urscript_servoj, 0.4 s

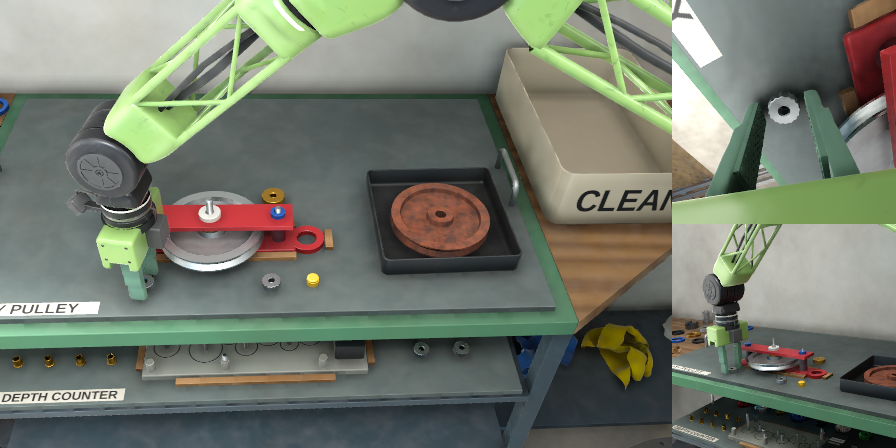R joints -12 59 75 0 46 0, 1015 210 19, -1 0 -100, 21 -98 0, 38. Torso joints 658. Camera 567 758 775, 21 -70 -68, -94 -33 4
servoj([-0.2166, 1.0364, 1.3073, 0.0022, 0.8046, -0.0005])
rq_move(162)
set_torso([0.658])

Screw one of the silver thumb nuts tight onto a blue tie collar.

servoj([-0.2165, 1.0407, 1.3092, 0.0029, 0.7961, -0.0022])
